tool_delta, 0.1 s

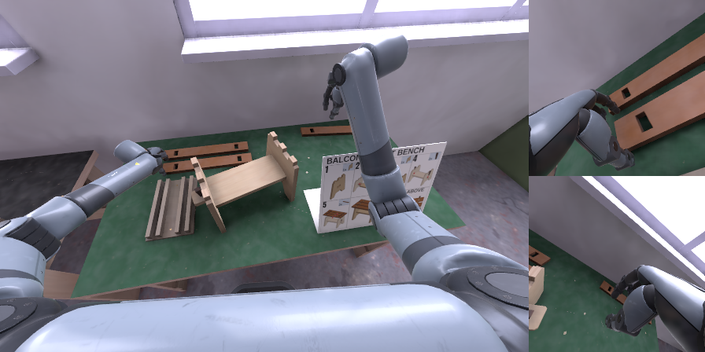R 218 343 518, 0 100 1, -5 -1 100, 16, tips 16 24 124, 25 69 125, 6 44 75, -13 40 67. L -465 630 518, 1 100 0, 30 0 -95, 49, tips 17 -2 124, 28 -92 125, 6 -44 75, -13 -40 66. Base. Camera 1442, 0 81 59, 100 0 0

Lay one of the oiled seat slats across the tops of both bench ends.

R500500500500500500501t500500500i500501500m500500500r500500500 L500501514501500500492t500493501i500506501m500500498r500500500 B500500500
